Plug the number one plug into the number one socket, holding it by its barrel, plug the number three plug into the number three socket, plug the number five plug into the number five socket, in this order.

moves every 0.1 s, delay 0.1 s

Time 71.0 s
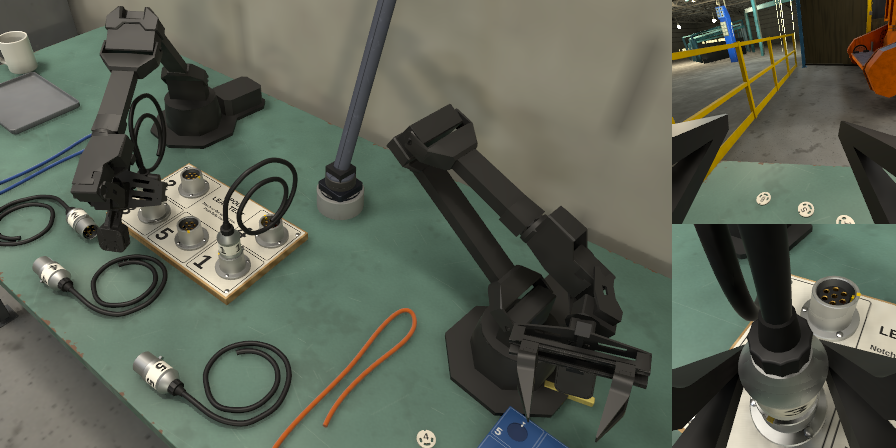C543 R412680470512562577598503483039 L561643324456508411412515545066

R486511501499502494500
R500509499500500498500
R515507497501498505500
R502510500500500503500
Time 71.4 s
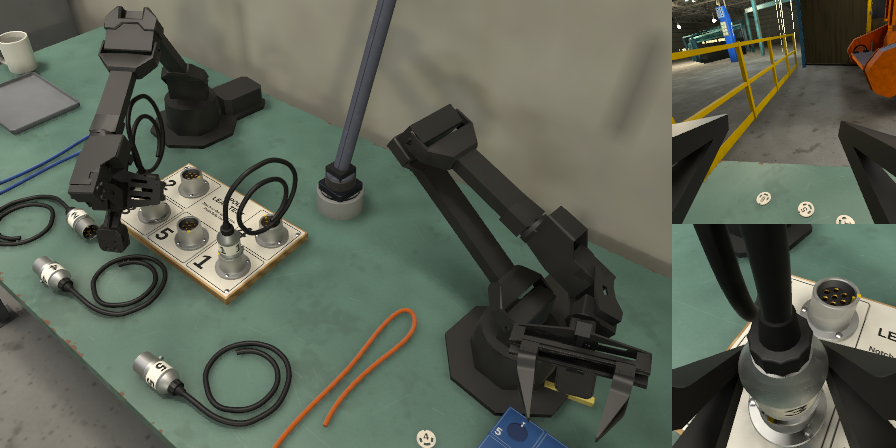C543 R412681470513562577599500483039 L561643324456508411412515545066

R486513503499502497500
R499510502499500498500
R514507499500498504500
R500509501500500503500
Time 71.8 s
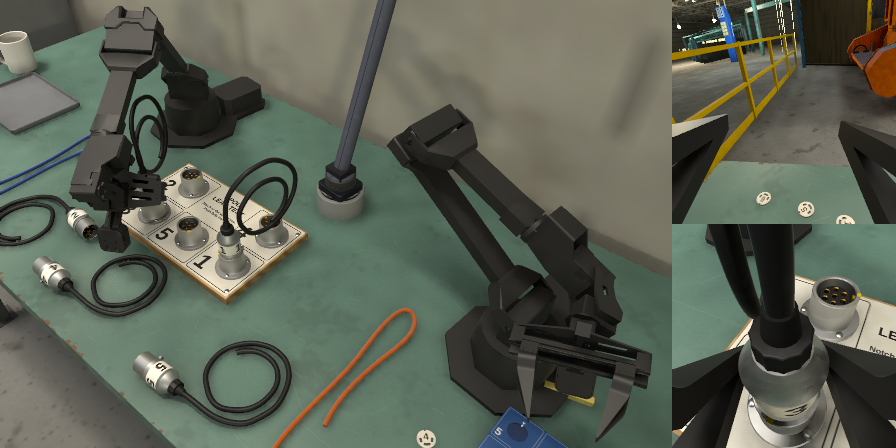C543 R412681470513562577599500483039 L561643324456508411412515545066

R485512503499502497500
R499510500500501499500
R514508498501499504500
R500509500501500503500
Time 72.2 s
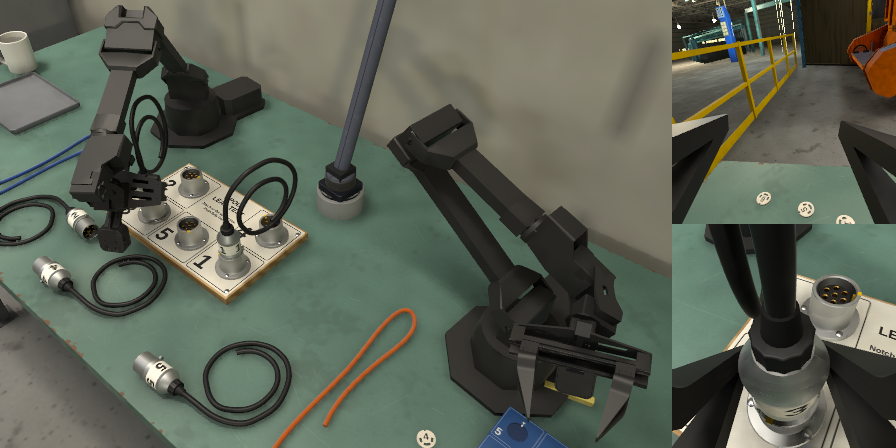C543 R412681470513563577599500483039 L561643324456508411412515545066

R485511502500502498500
R498508500501500499500
R513505498502498504500
R501508500501500502500
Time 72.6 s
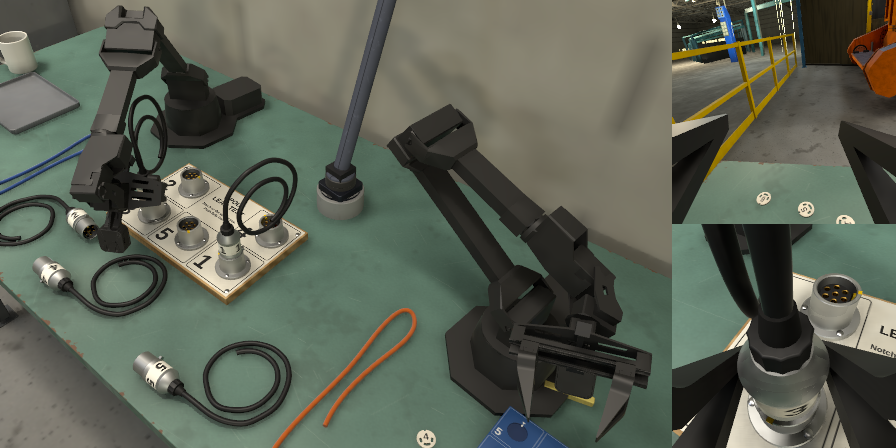C543 R412681470513563577599500483039 L561643324456508411412515545066

R488511501500502497500
R502508499500500499500
R518506497501498504500
R505508499500500502500
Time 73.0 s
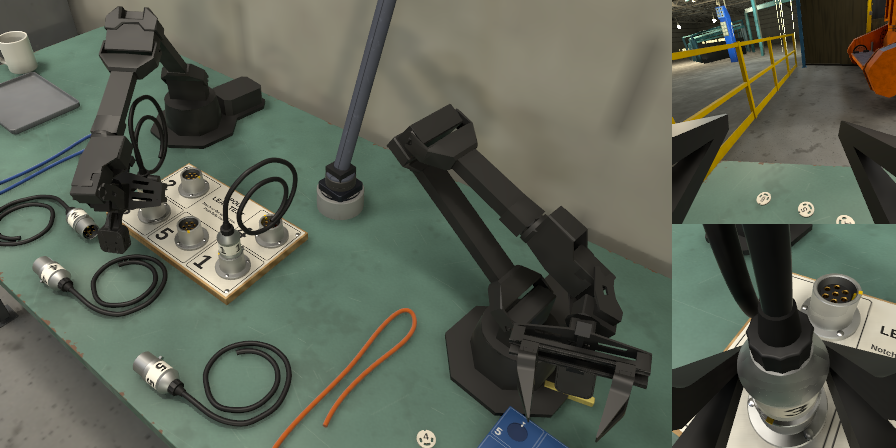C543 R412681470513562577599501483039 L561643324456508411412515545066

R490510501499502496500
R503508499499500498500
R517505497500498503500
R504508498500500502500
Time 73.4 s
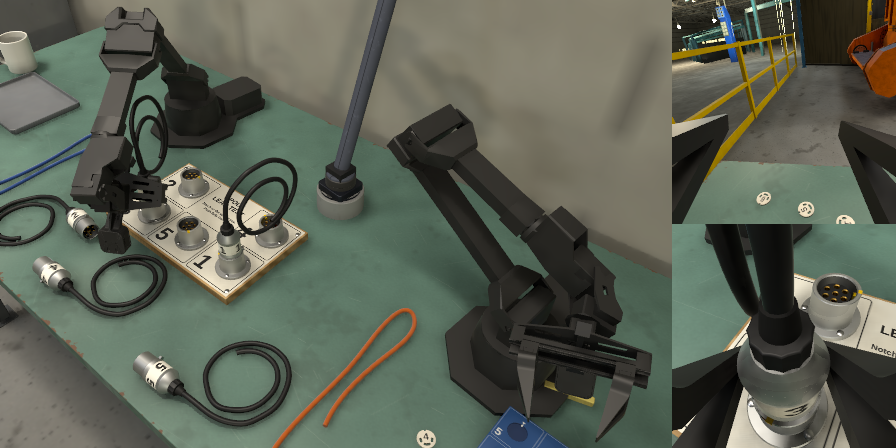C543 R412682470513562577599501483039 L561643324456508411412515545066

R490510499499502496500
R503508498499500498500
R516506496500498503500
R503509498500500502500
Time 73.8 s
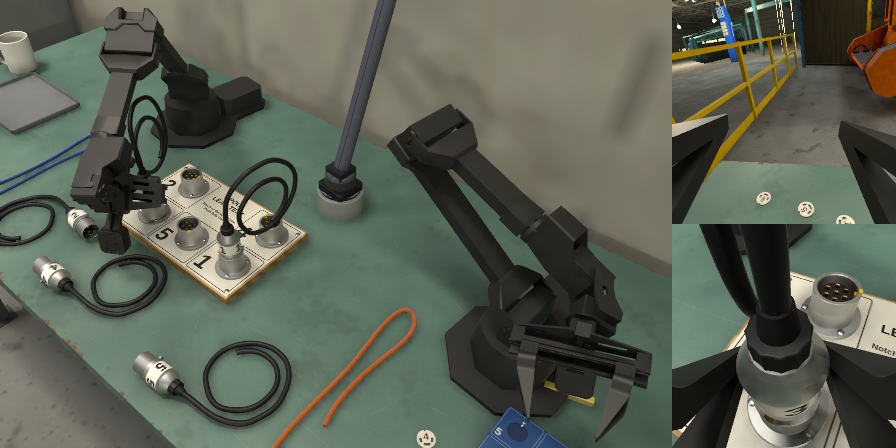C543 R412682470513562577598501483039 L561643324456508411412515545066

R488512500499502496500
R501509499499500498500
R515505497500498503500
R502508499500500502500
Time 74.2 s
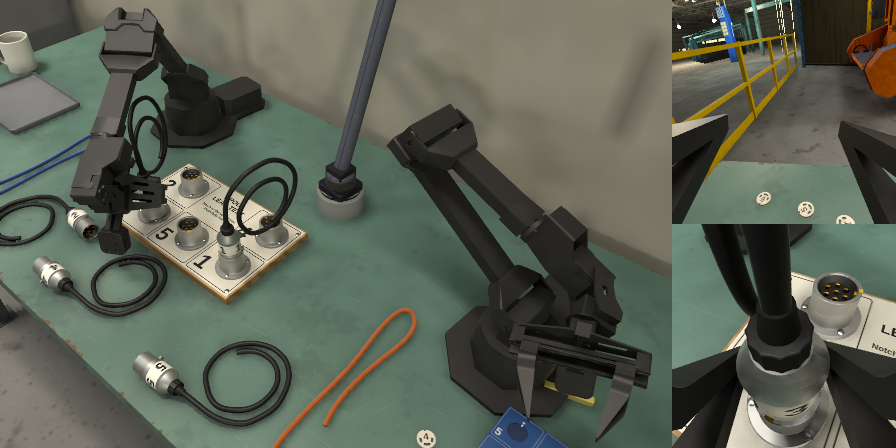C543 R412682470513562577598501483039 L561643324456508411412515545066

R487510500499502497500
R501508499499500498500
R515506498500498504500
R503509500500500502500
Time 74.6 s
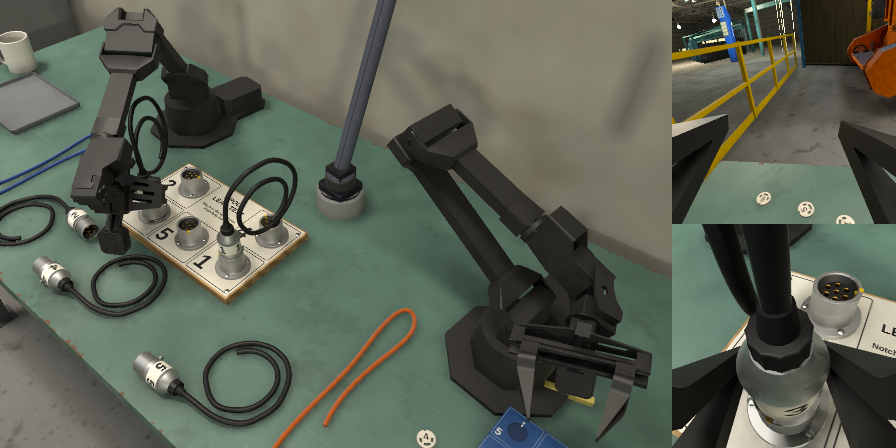C543 R412682470513562577599501483039 L561643324456508411412515545066

R487512501499502496500
R491511501499502495500
R500509499499500499500
R502508499500500504500
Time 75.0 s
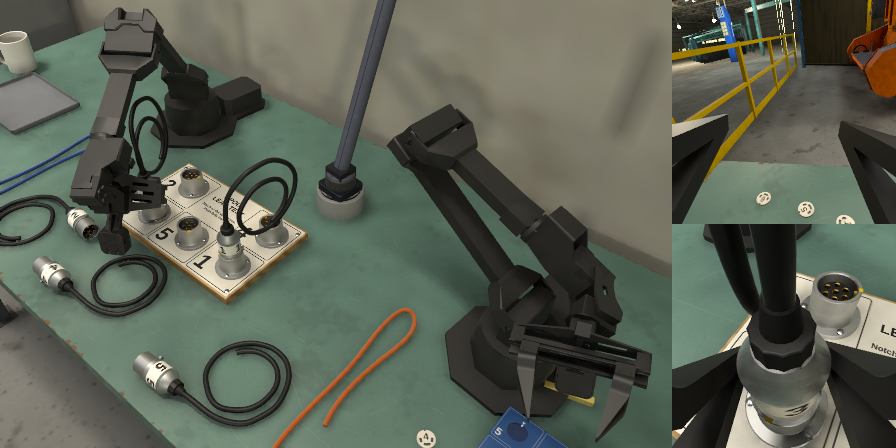C543 R412682470515562577598497483039 L561643324456508411412515545066

hold
hold
hold
hold
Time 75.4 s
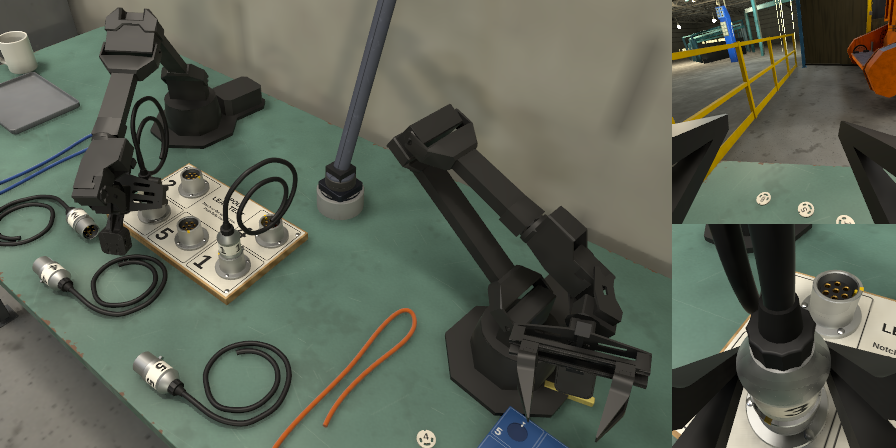C543 R412683470514562577599500483039 L561643324456508411412515545066

hold
hold
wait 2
R507507497501499503500
R510506497501499504500
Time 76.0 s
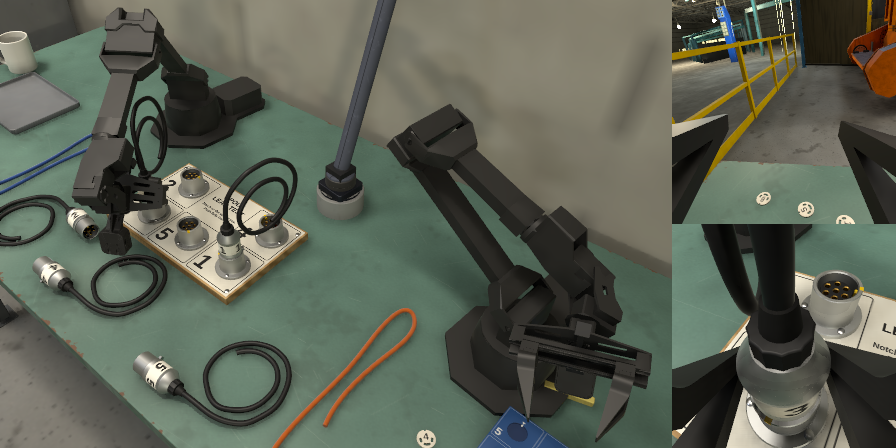C543 R412683470513562577599500483039 L561643324456508411412515545066

R496509498500501500500
R485511499499502495500
R501508497499500499500
R516505495500498505500
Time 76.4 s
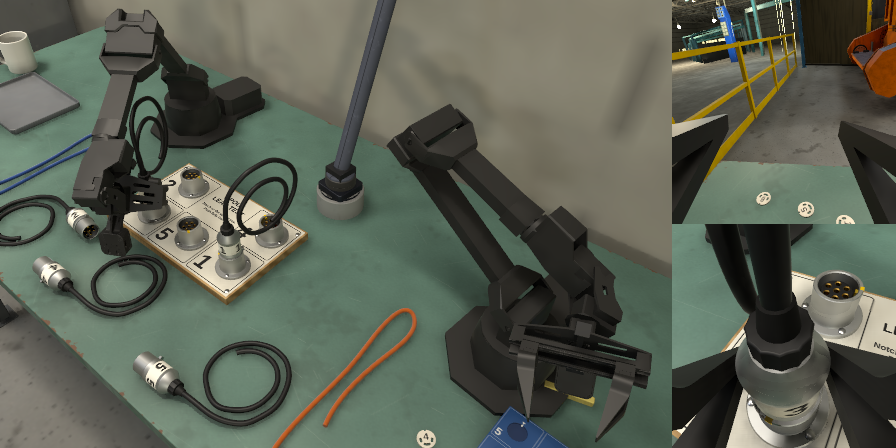C543 R412683470515561578598498483039 L561643324456508411412515545066

R502507497500500503500
R486510499498502497500
R499508499499500498500
R514506498500498504500
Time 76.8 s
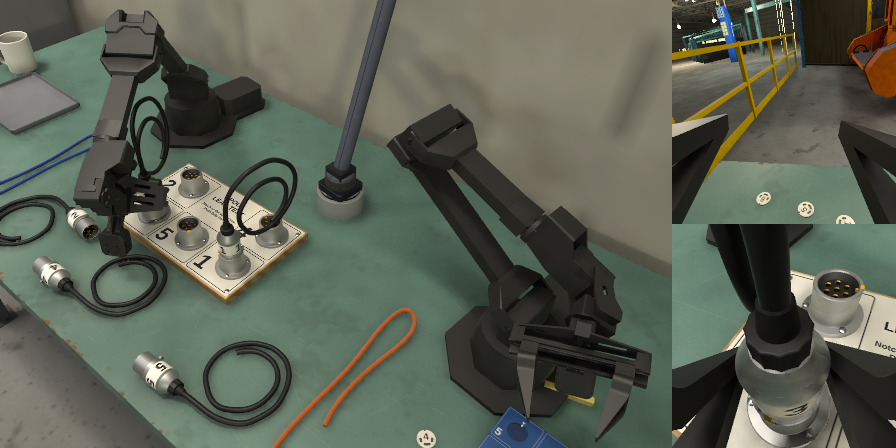C543 R412683470514561578599499483039 L561643324456508411412515545066

R502508500499500503500
R488510501498502497500
R501508499499500498500
R517505497500498504500
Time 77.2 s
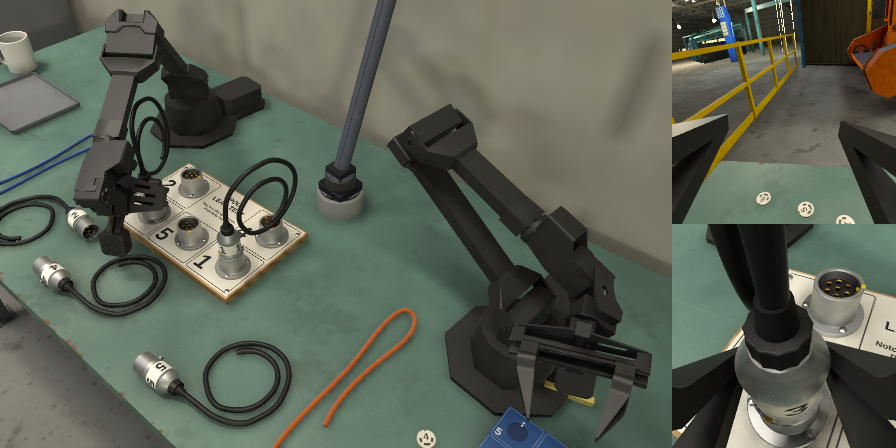C543 R412683470514561578598499483039 L561643324456508411412515545066

R512505497500499505500
R502507498500500502500
R500507498499500497500
hold
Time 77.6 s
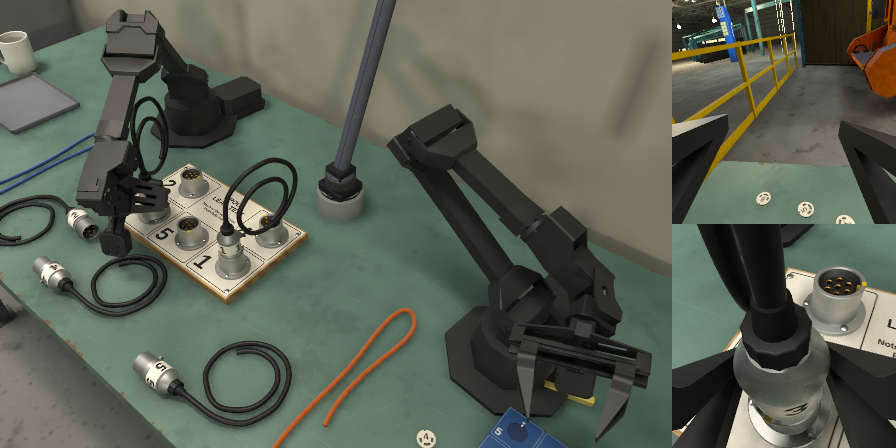C543 R412683470511561578598504483039 L561643324456508411412515545066

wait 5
R501494497497500500500
R502484496496500500500
R502487496497500500500
R503492497498500500500
hold
R503493497
hold
hold
R503493497498500500513
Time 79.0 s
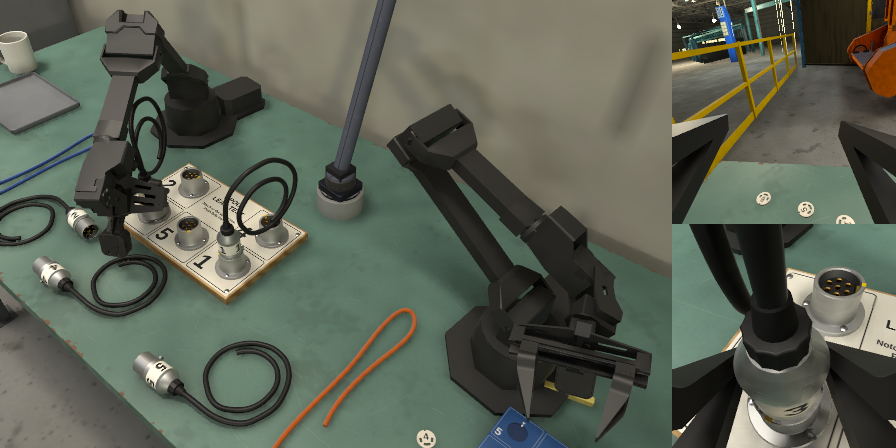C543 R412683470512561578598502483039 L561643324456508411412515545066

hold
hold
hold
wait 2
R500489492496500501500 L493499500502505500500
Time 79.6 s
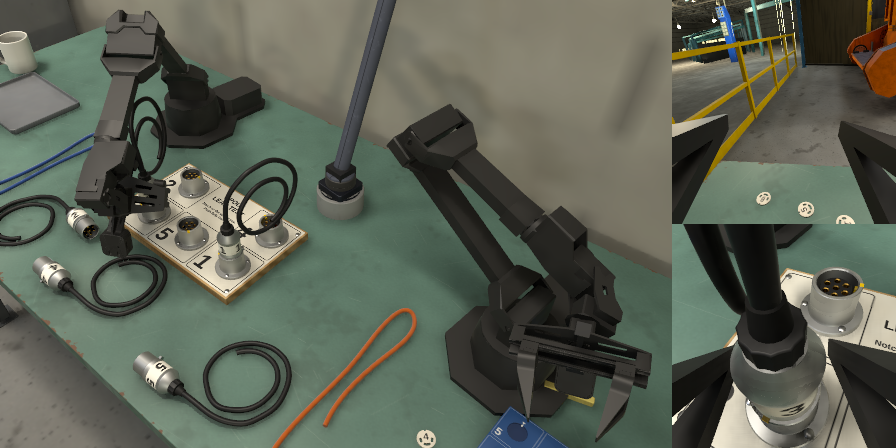C543 R413683470512561578598502483052 L561643324456508411412515545066

R498484486494500501514 L483502501505510500500
R497479479489500502500 L471505502509517499500
R496476475485499502500 L462508502513523498500
R496476475482497500500 L456509503515526497500
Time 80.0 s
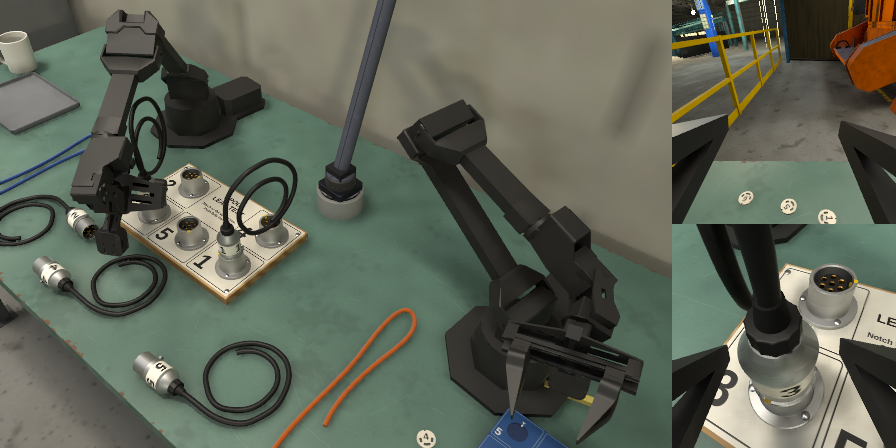C543 R412680466512566574598502483066 L554645325444515419420512558066

R497476475479494498500 L453508505515527496500
R497474474474490494500 L451508507515527494500
R498470472468487492500 L450509508514526493500
R498468470463484490500 L450512508514526491500
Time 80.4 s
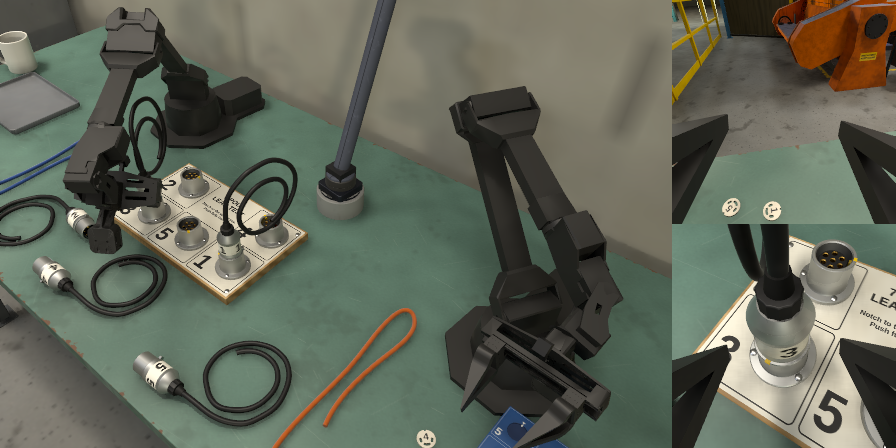C543 R411678459510579561599494492066 L539649327425531442440504580066

R498467469461484489500 L450513509513526490500
R499466468461483488500 L450513511513526489500
R499465467462484488500 L449512513512526488500
R499463466462484489500 L448511516510525486500
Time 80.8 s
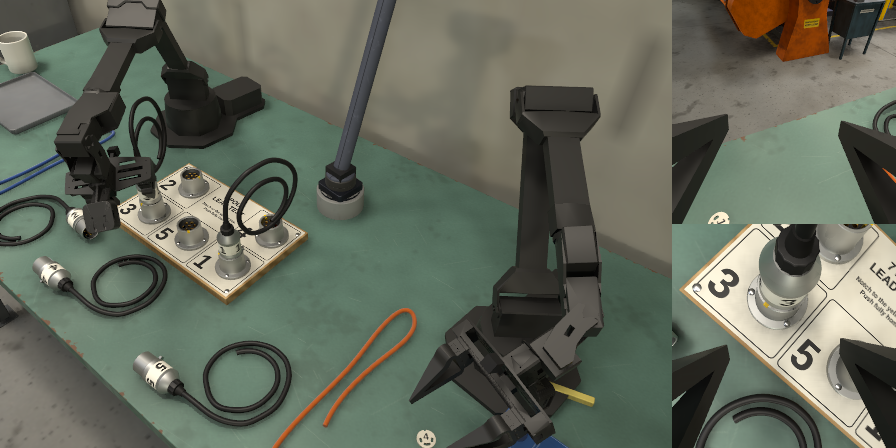C543 R411674449513594531597482515066 L524654331417547470464495593066

R498463466463484489500 L446512517509525485500
R498461465462484489500 L443512518507525484500
R498459464463484488500 L441512518506525484500
R499457463462485488500 L441512519504525483500
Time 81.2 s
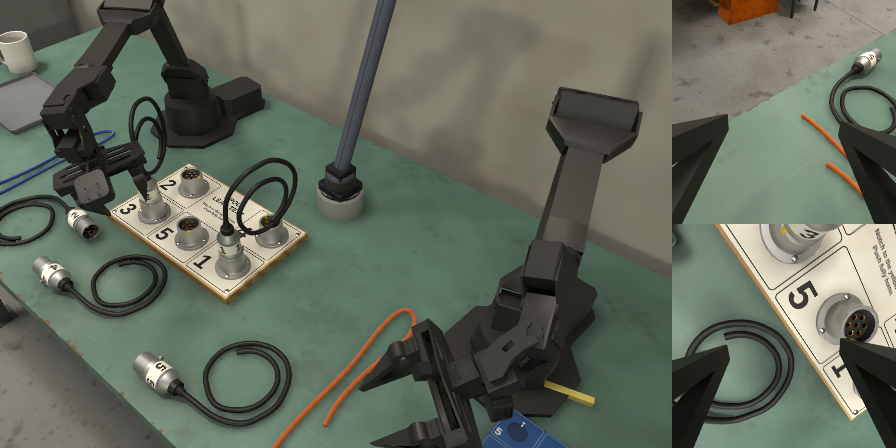C543 R411668439523597500589479540066 L507658337422562498488489599066

R499456463463485488500 L442513521502524482500
R500456465463485489500 L441514522500524482500
R500457467463485489500 L440514524498523482500
R500459471465486489500 L439514526497523483500
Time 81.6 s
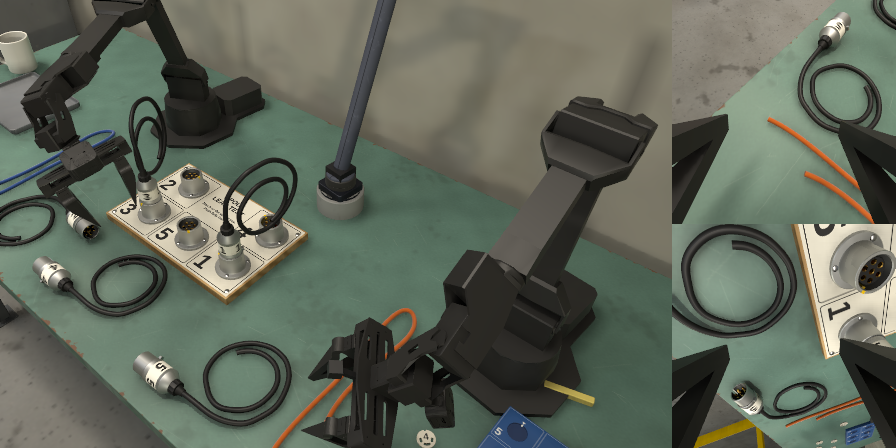C543 R411662427538588473577485562066 L490663343437576517510486599066

R500461475468488490500 L438513528495523484500
R500465481473491492500 L438513528493522485500
R501469487479494494500 L439513528492522486500
R501475493486497496500 L441514529490521487500
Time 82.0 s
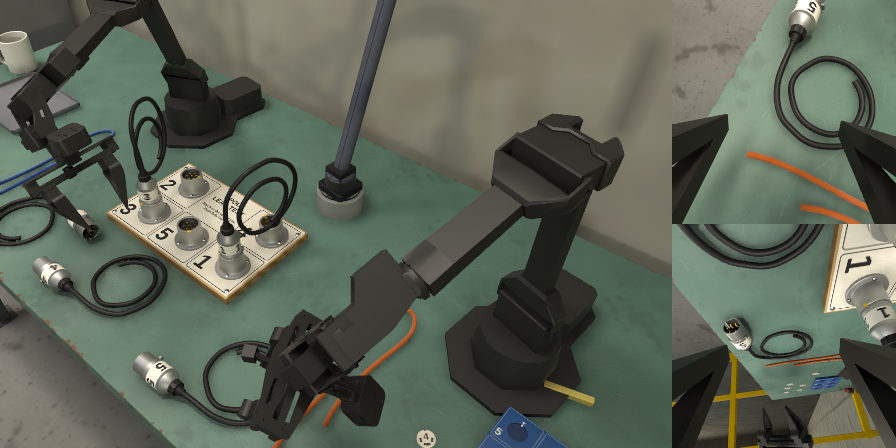C543 R411657420551574457567497574066 L472668351457587525530488595066

L442515530489520488500
R500481499494500499500 L444515531488519490500
L445514532487518491500
L448514531488516493500
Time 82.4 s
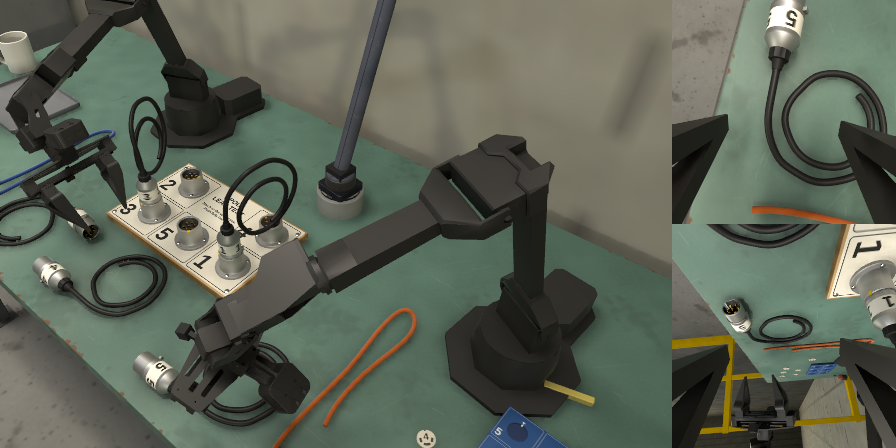C543 R411656420553571455566499575066 L455674360474594521548494588066

L452513528489514495500
L461512523492510498500
L470509517494507499500
L481504511
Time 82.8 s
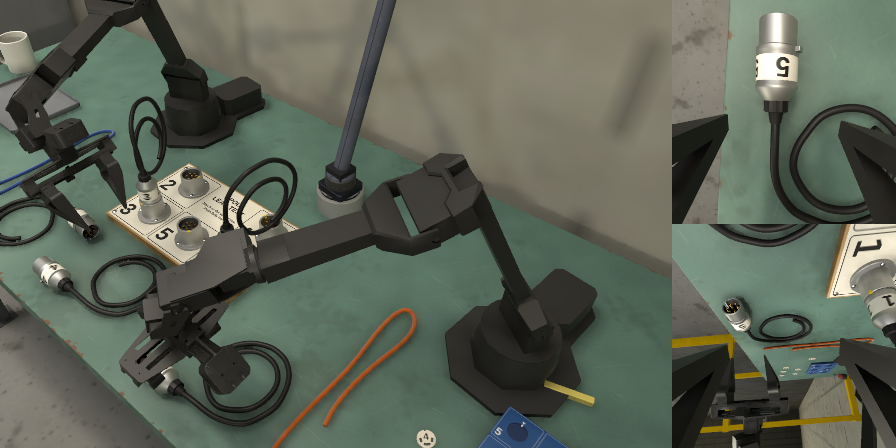C543 R411656420553571454566499575066 L444679367481597515558498582066

hold
hold
hold
L492505502498498502486
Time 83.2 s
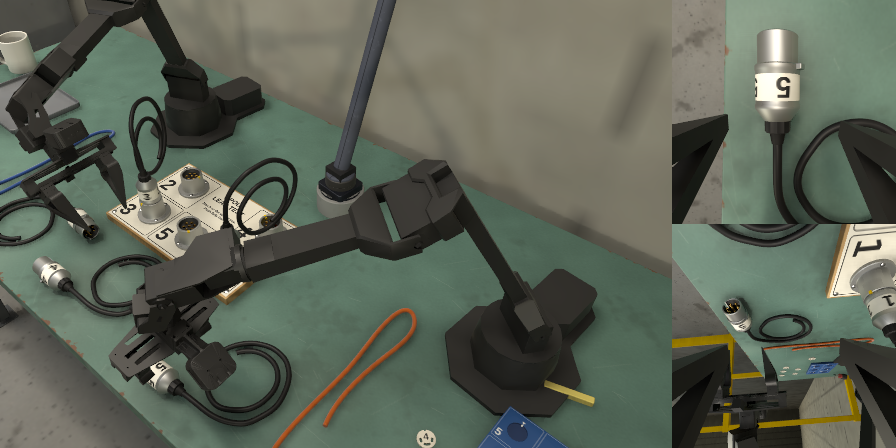C543 R411656420553571454566499575066 L441681369482597514559500580066

L487517503497496502500
L486530504497495501500
L488536504498496500500
L490533504
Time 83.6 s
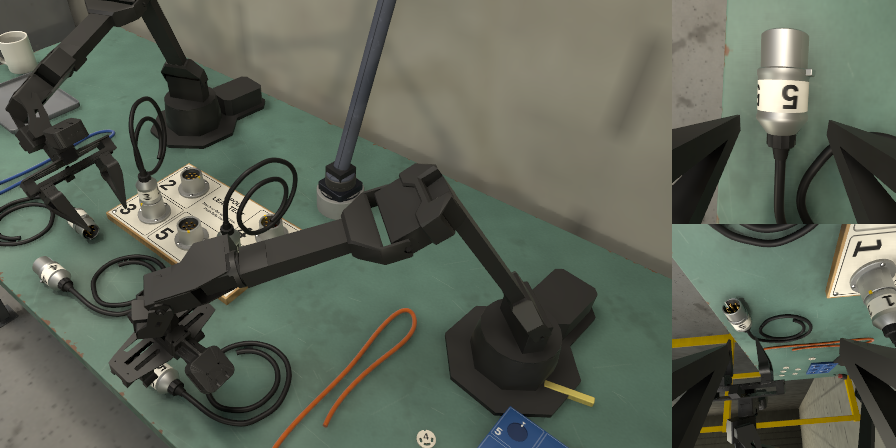C543 R411656420553571454566499575066 L438687369482598511556501583052

L492526504
L494516504
L495509504
hold
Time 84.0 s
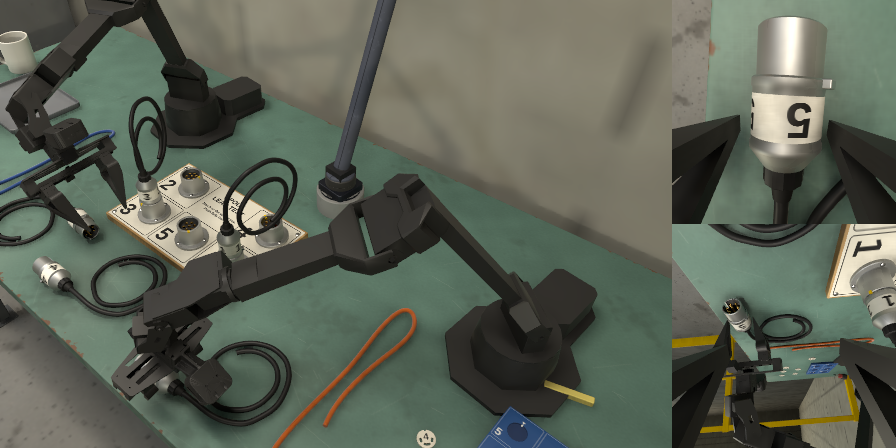C543 R411656420553571454566499575066 L436697370482598510555501583052

hold
hold
L498497501500500501460
L498497501500500501460
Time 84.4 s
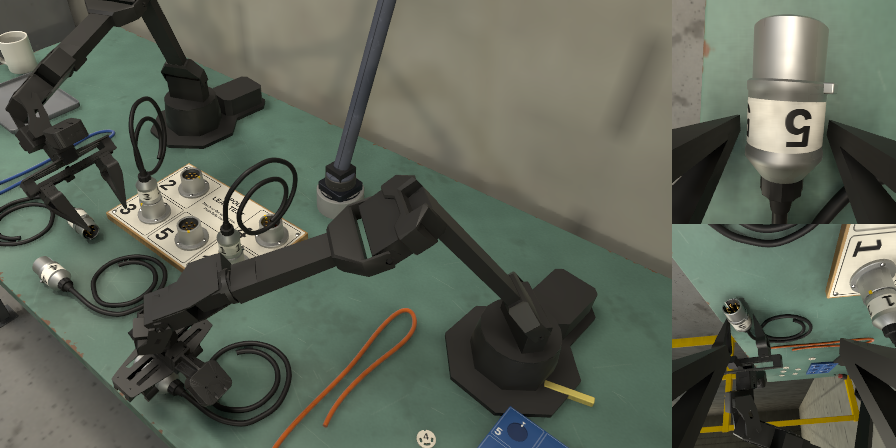C543 R411656420553571454566499575066 L436697370482598510555501583052

L498496501500500501460
L498496501500500501460
L498496501500500501490
L498496501500500501490
L498496501500500501490
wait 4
L495478501499500504500
L492461501499500506500
L492445502
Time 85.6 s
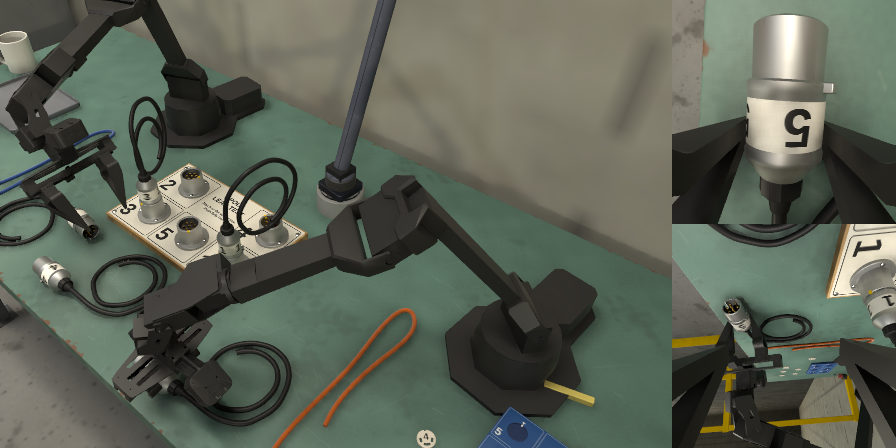C543 R411656420553571454566499575066 L436698370483598510555501583039

L492433502499500507500
L492435501
L492445501
hold
